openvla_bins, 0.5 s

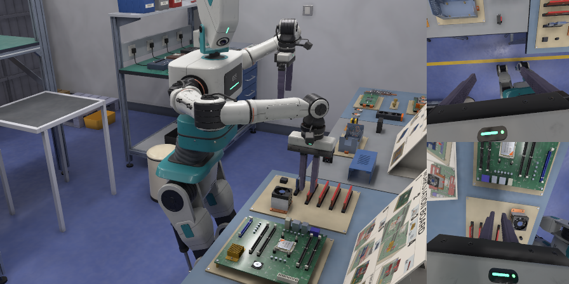R 287 136 1294, 0 92 39, -89 -17 41, 20. L 288 -201 1711, 2 92 40, -36 37 -85, 128. Base. Camera 756, -2 -92 -40

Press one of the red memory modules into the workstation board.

197 121 191 129 128 128 40 128 128 128 128 128 128 255 128 128 128
